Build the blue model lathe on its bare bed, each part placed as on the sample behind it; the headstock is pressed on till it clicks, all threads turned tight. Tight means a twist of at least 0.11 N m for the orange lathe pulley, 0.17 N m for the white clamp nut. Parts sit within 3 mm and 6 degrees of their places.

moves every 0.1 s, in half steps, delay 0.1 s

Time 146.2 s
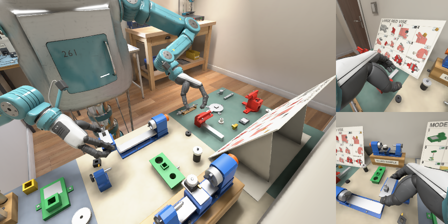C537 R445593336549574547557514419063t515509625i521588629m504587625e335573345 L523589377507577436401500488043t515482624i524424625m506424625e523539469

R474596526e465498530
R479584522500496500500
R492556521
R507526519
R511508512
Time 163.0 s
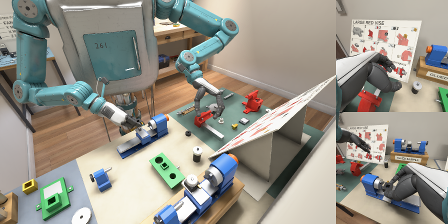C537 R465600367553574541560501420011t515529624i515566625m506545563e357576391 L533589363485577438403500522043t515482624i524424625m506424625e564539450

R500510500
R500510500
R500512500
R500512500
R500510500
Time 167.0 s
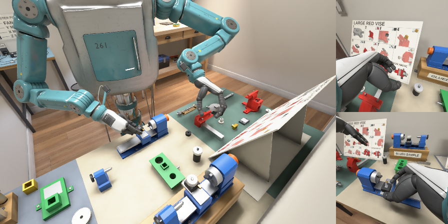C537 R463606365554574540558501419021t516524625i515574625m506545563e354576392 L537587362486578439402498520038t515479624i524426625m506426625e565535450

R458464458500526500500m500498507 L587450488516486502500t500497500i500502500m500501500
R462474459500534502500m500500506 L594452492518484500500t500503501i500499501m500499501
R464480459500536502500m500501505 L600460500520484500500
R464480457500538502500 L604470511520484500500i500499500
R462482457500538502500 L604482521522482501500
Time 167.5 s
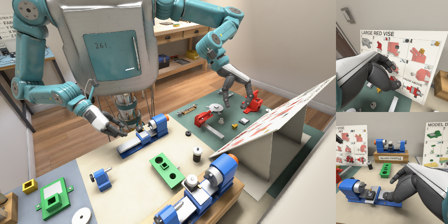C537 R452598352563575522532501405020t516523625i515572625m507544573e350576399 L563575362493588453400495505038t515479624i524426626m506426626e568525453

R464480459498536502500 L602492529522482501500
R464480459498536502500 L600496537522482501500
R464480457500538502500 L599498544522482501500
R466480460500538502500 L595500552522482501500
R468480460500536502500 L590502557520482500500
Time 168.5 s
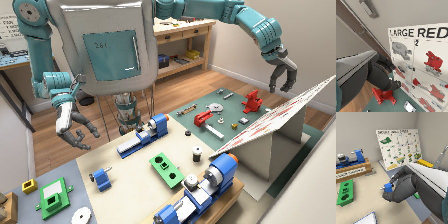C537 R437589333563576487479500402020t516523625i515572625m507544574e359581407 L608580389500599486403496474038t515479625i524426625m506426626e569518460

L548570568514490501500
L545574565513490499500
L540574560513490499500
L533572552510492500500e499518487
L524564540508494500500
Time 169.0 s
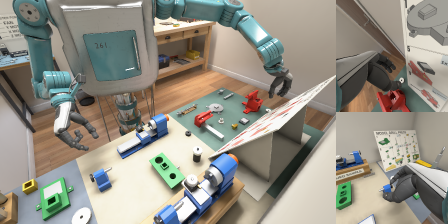C537 R436589333563576486478500402020t516523625i515572625m507544574e359581407 L620598406500600498406499465038t515479625i524426625m506426626e568522460

L514548521
L503532507
L500514500
hold
hold
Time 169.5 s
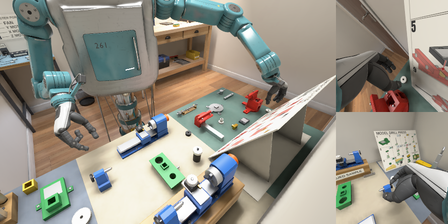C537 R436589333563576486478500402020t516523625i515572625m507544574e359581407 L622607410500600500407500463038t515479625i524426625m506426626e568525458

L500508500
L500518500
L498532498
L500540498
L498544498498500502500
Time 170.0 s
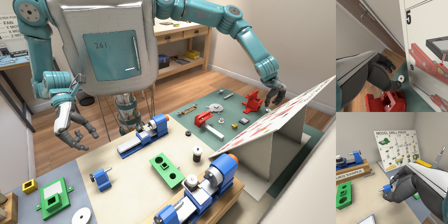C537 R436589333563576486478500402020t516523625i515572625m507544574e359581407 L622613410500600500407500463038t515479625i524426625m506426626e567528455

L500540500t500497500i500503500m500503500
L500532500500500500500t500495500i500505500m500506500
L500524500t500495500i500505500
L500512500t500495500i500505500m500506500
L500504500t500496500i500505500m500506500
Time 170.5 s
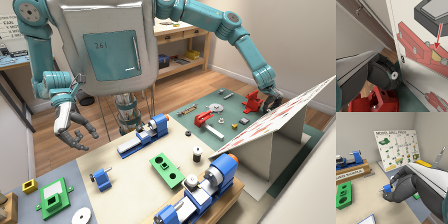C537 R436589333563576486478500402020t516523625i515572625m507544574e359581407 L622621410500600500407500463025t516473625i524433625m506433626e566533453

Lt500496500i500505500m500506500
Lt500495500i500505500m500506500
L500500500i500505500m500506500
Lt499500500i500505500m500501500
Lt500496499i500502500m500503499
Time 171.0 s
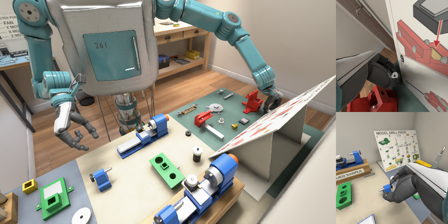C537 R436589333563576486478500402020t516523625i515572625m507544574e359581407 L622621410500600500407500463018t516472625i524439626m506439626e566533453

Lt500489497i499503499m500505498
Lt501483495i499505498m500507497
L500494500t501487496i499504498
L500480500t501488497
L493458494500502500500i499505498
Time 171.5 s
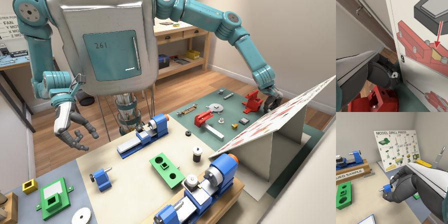C537 R436589333563576486478500402020t516523625i515572625m507544574e359581407 L622619410500600500407500463016t516469624i524438625m507439626e566532454

L483432486500506500500
L469414475500512500500
L456406466500516500500
L449406460500520500500t501486496i499506499m499507497
L446406457500522502500t501484495i499506498m499508496
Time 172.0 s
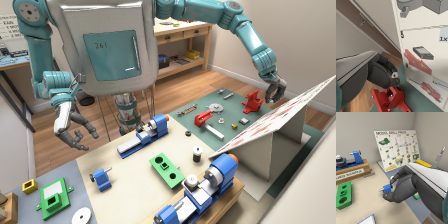C537 R436589333563576486478500402020t516523625i515572625m507544574e359581407 L612595402501600500403500476016t516469624i524439625m506439626e568520461

L446408457502522502500i499507498
L446408455500520500500
L443410454500522500500
L436414455500524502500
L428424455502528502500
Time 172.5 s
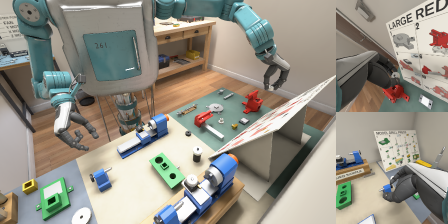C537 R436589333563576486478500402020t516523625i515572625m507544574e359581407 L597572390500600499400500496015t516469624i524439625m506439625e569515463

L418436453500530500500
L408450451500532500500
L402464452500534500500e503508470
L396478452502536502500e502508462
L393490456500538502500e500516461
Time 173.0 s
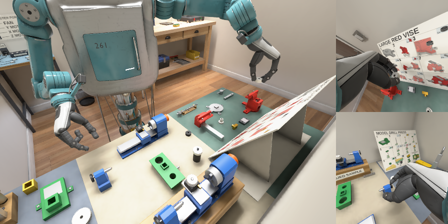C537 R436589333563576486478500402020t516523625i515572625m507544574e359581407 L574562379500600500403500524015t516469624i524439625m506439625e569516456

L390498459500538500500e498524454
L391502464500538500500
L389500465500538500500
L388500469500538502500
L387500473502538502500
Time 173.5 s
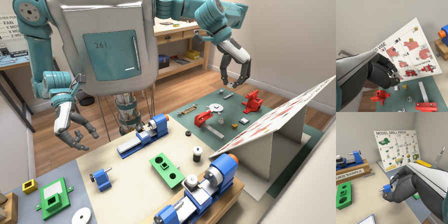C537 R436589333563576486478500402020t516523625i515572625m507544574e359581407 L545561370501600499417501555015t516469624i524439625m506439625e568523442

L386502477502538500500
L385504481500538500500e477524429
L385508483500538500500e471524428
R500500500 L386516487500536500500e468530431
L387528491500536502500e459534436
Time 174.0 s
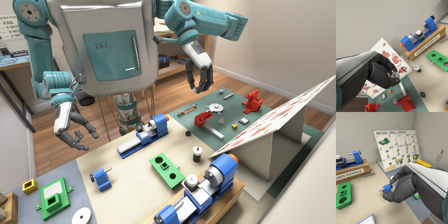C537 R436589333563576486478500402020t516523625i515572625m507544574e359581407 L516563365501600500440501580015t516469624i524439625m506439625e561530424

L392542497500534502500e457538445
L395552501500532500500e456542451
L401560505500530500500e454544459
L406568508500528500500
L412574509500528502500
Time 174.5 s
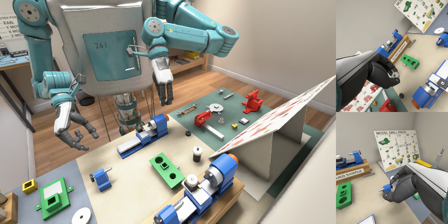C537 R436589333563576486478500402020t516523625i515572625m507544574e359581407 L489577365501600499465501594015t516469624i524439625m506439625e548541411

L413578512500526502500
L418576510500524500500
L424570510500522500500e456536486
L443560508500518502500e469524491
L468544505500510502500e484518500
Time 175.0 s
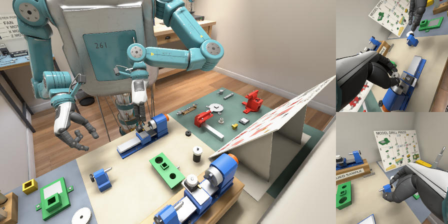C537 R436589333563576486478500402020t516523625i515572625m507544574e359581407 L469596367501600499485501599015t516469624i524439625m506439625e537552408

L489528502
L498512500500502500500
hold
hold
hold
L500500500502500498500
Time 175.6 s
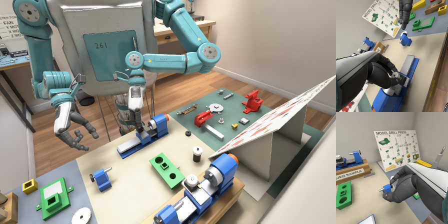C537 R436589333563576486478500402020t516523625i515572625m507544574e359581407 L467599368501600499487501599015t516469624i524439625m506439625e536554408

L500502500505500497500
L500502500507500495500
L500504500510500494500t500485495i498508497
L500506500510500494500
L500508500
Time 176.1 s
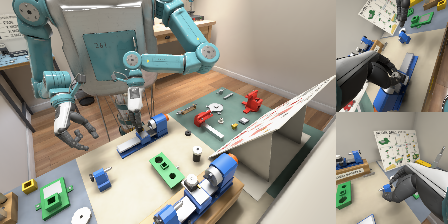C537 R436589333563576486478500402020t516523625i515572625m507544574e359581407 L467600368505600506487495599015t516469624i524439625m506439625e534553406

L500510498t500489497i499505498m500505498
L500512500
L500512500i499505499
L500500500t501486496i499505499m500506498
hold
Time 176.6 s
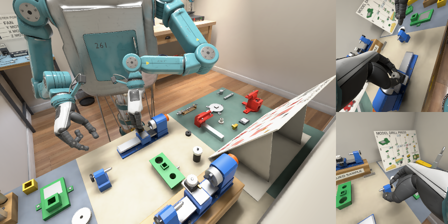C537 R436589333563576486478500402020t516523625i515572625m507544574e359581407 L467602368505600506487494599016t515470624i524439625m506439625e534554406

Li499506498
hold
hold
hold
L498496500t501489497i499505498m500506498
L498494500
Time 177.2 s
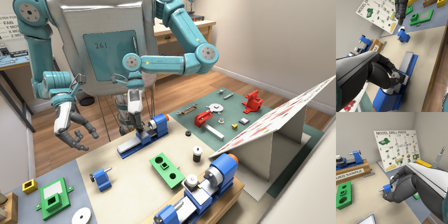C537 R436589333563576486478500402020t516523625i515572625m507544574e359581407 L467601368505600506487494599016t515469624i524439625m507439626e534554406

L500492500
L500492500
hold
L500498500
hold
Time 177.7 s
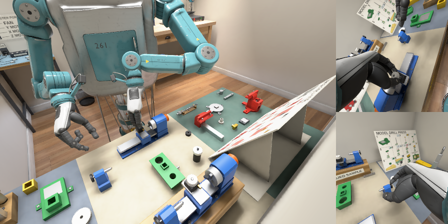C537 R436589333563576486478500402020t516523625i515572625m507544574e359581407 L467600368505600506487494599016t515470624i524439625m507439626e533553406

hold
L500500500498500498500
L498502502497498495500
L496502501496498489500
L496504501495500485500
L498506502495500485500
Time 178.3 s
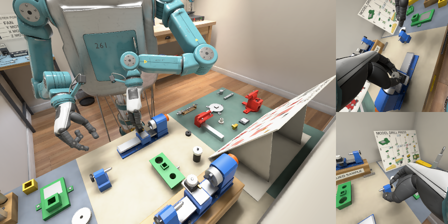C537 R436589333563576486478500402020t516523625i515572625m507544574e359581407 L467600368512599504486498599016t515470624i524439625m507439626e530554404

L498508502496500491500
L498510502
L500510500
L500510500t502488497m499507497
L500512500t502486496i499506498
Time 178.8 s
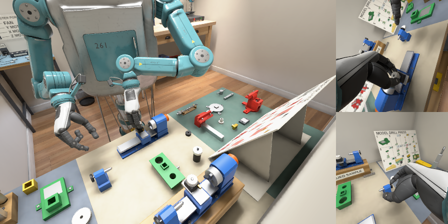C537 R436589333563576486478500402020t516523625i515572625m507544574e359581407 L467602368516599502486500599016t515470624i524439625m507439626e528555404

L500512500t502485495i499507498m499508496
L500510500t502484495
L500506500t501487496m500507497
Lt501488497i499506499m500506498
L500500500t501487496i498506498m500507497
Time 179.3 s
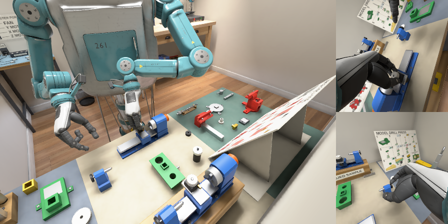C537 R436589333563576486478500402020t516523625i515572625m507544574e359581407 L467604368516599502486500599015t516469624i524439625m506439625e528556404

hold
hold
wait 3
L502500502500518500500t501490498i500505499m500505498
L502500502500540500500t500492498i500504499m500504498
L502500502500566500500
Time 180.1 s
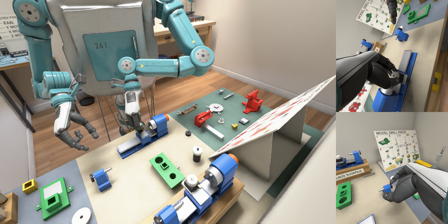C537 R436589333563576486478500402020t516523625i515572625m507544574e359581407 L467604368516599500499500600016t517470624i524439625m506439625e532554405

L501502504500584500500t499493498i499504499m501503499e569442511
L501500504500594500500t499494498i499503499
L501500504500596500500
L503502505502596500500t499493498i499504499e549418501
L503502505502594500500t500494499i499503499
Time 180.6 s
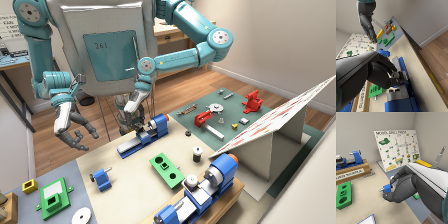C537 R436589333563576486478500402020t516523625i515572625m507544574e359581407 L467604368511599487578500563016t516469624i524438625m507438626e548537407

L503500503502578500500t500498500i500501500m500501500
L503500503500556502500t501501500i500499500m500500499
L502500500500530500500t500502500i500499500m500499500
L502500500502508500500t500500499i500501500m500501500
L500500500507486504500t500501500i500500499m500501500
